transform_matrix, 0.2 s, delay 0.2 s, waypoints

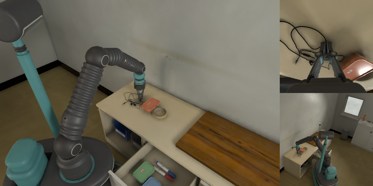R 407 481 416, 0 0 -100, 98 -18 0, 2. Camera 399 -596 1282, 0 79 -61, 100 -4 -4
matrix: 0.178 0.984 0.001 0.407 0.984 -0.178 0.001 0.481 0.001 0.001 -1.000 0.416; gripper: 0.002

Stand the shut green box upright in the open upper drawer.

matrix: 0.033 0.999 0.001 0.405 0.999 -0.033 0.001 0.488 0.001 0.001 -1.000 0.422; gripper: 0.000
